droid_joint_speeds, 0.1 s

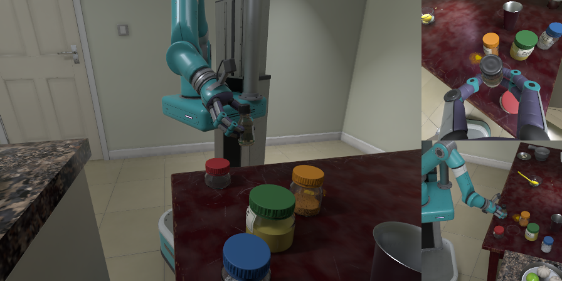R joints -52 36 120 104 46 -75, 245 446 884, -10 80 -60, 99 13 0, 24, tips 0 -19 122, 10 20 123, -10 19 123. Torso joints 511. Camera 581 787 1039, -55 -75 -36, -80 60 -2

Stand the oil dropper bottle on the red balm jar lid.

[0.36, 0.13, -0.09, -0.34, 0.14, -0.02, 0.91, 0.000, 0.000, 0.000, 0.000, 0.000, 0.000, 0.000, 0.000, 0.000, 0.000]
